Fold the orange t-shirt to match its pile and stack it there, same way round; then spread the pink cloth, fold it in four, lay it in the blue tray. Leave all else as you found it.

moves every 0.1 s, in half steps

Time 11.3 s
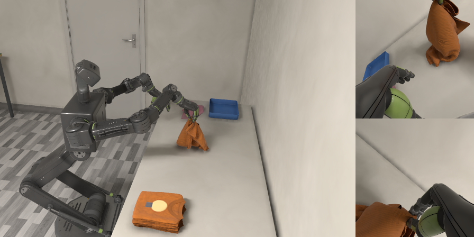C528 R533705638518598500598482496000t515533624i521548625m505549626r488547622l473549609e464679572 L481719690499600500400499501096t515512623i521394624m504394625r487393622l472396602e423705749

R493450502500494494500
R494470500
hold
R499498498
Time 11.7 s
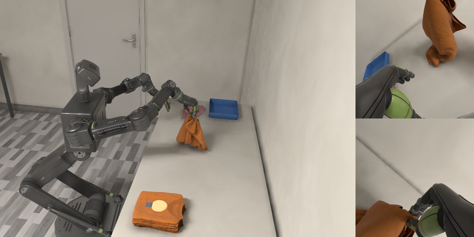C528 R532700639520598500598480499000t515533624i521548625m505549626r488547622l473549609e463676572 L481719690499600500400499501096t515512623i521394624m504394625r487393622l472396602e423705749

hold
hold
hold
hold
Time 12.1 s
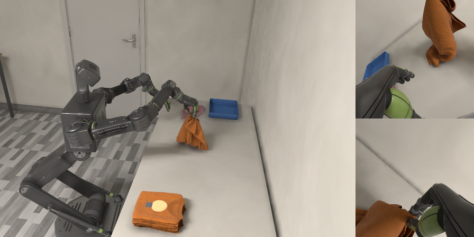C528 R533700639520598500598480498000t515533624i521548625m505549626r488547622l473549609e463676572 L481719690499600500400499501096t515512623i521394624m504394625r487393622l472396602e423705749

hold
hold
hold
hold
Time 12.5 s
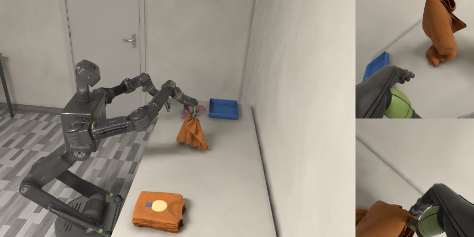C528 R533701639520598500598480498000t515533624i521548625m505549626r488547622l473549609e463676572 L481719690499600500400499501096t515512623i521394624m504394625r487393622l472396602e423705749

hold
hold
hold
hold
